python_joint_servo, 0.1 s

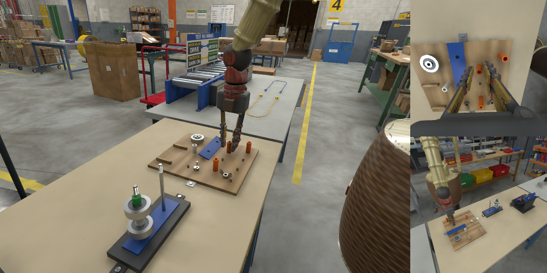R joints -9 24 38 92 0 25 -101, 557 83 39, 1 0 -100, -94 -34 -1, 27. Torso joints 329. Base. Camera 145 611 396, 63 -63 -45, -70 -72 3
arm.servo_j([-0.156, 0.414, 0.666, 1.610, -0.005, 0.436, -1.761])
arm.gripper.move(0.027)
torso.move(0.329)
base.move(0.000, 0.000, 0.000)

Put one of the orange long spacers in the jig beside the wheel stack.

arm.servo_j([-0.152, 0.419, 0.671, 1.608, 0.009, 0.426, -1.778])
arm.gripper.move(0.009)
